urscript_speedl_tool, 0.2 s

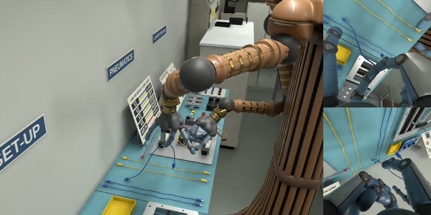R 165 860 1310, -66 67 -33, -60 -74 -31, 0, tips 0 29 137, 30 0 179, 0 -23 91, -30 0 179. L 51 793 1208, 0 100 0, 48 0 88, 0, tips 0 6 163, 117 0 177, 0 -8 162, -127 0 172. Base. Camera 1071, 1 44 90, 100 -2 0

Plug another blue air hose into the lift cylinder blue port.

speedl(in_tool([0.017, -0.019, 0.231, -0.02, -0.07, 0.09]), a=5) # right
rq_move(255) # right
set_thumb([0.000, 0.000, 0.000]) # right
set_index([0.000, 0.000, 0.000]) # right
set_middle([0.000, 0.000, 0.000]) # right
set_ring([0.000, 0.000, 0.000]) # right
speedl(in_tool([0.054, -0.021, -0.122, 0.00, 0.02, 0.07]), a=5) # left
rq_move(255) # left
set_thumb([0.000, 0.000, 0.000]) # left
set_index([0.000, 0.000, 0.000]) # left
set_middle([0.000, 0.000, 0.000]) # left
set_ring([0.000, 0.000, 0.000]) # left
set_base([0.000, 0.000, 0.00])
